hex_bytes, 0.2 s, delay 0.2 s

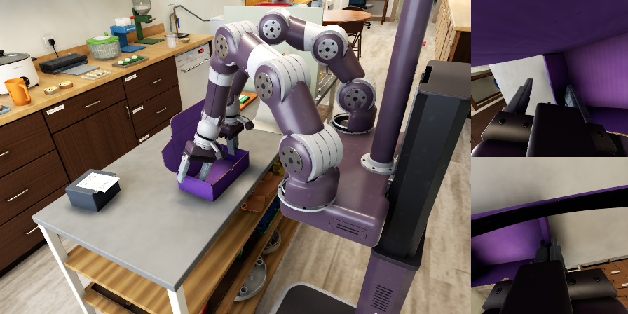R -36 616 1023, 2 100 1, 52 -2 85, 8. L -171 600 829, -39 90 -22, 77 44 46, 67. Base. Camera 673, -2 53 85, 100 5 0

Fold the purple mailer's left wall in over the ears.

800800800800800800FFF8528537ED82B918B814BD800800800
